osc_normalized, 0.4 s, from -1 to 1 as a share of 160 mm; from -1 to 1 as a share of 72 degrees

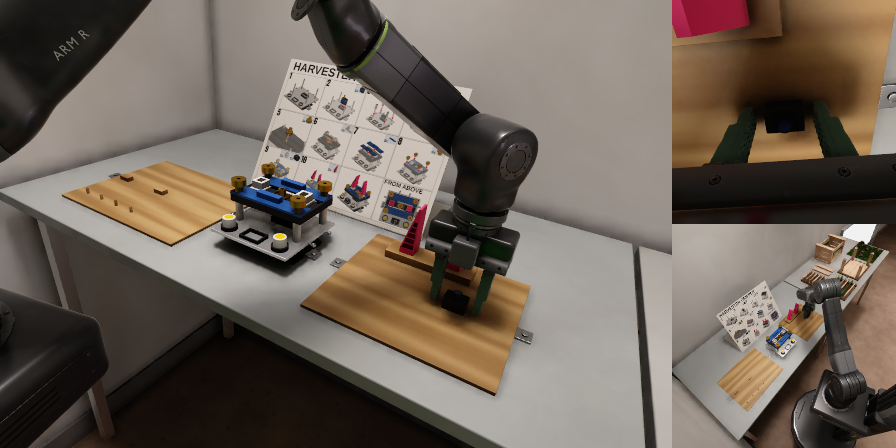R 424 -516 20, 0 1 -100, -22 -98 0, 52. Base. Camera -116 -477 399, 85 24 -47, 31 -95 7

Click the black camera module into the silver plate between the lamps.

[-0.001, -0.004, 0.006, -0.004, -0.003, 0.004, 0.78, 0.000, 0.000, 0.000]
